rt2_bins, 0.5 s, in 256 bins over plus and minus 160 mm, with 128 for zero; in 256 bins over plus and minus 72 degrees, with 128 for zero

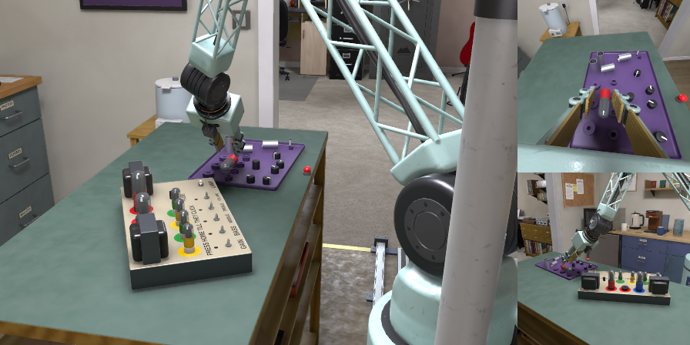R 766 -509 76, 28 -66 -70, -96 -23 -17, 45. Base. Camera -98 750 595, 48 -80 -37, -86 -52 -1

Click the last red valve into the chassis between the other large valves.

0 127 128 105 128 128 128 190 128 128 128
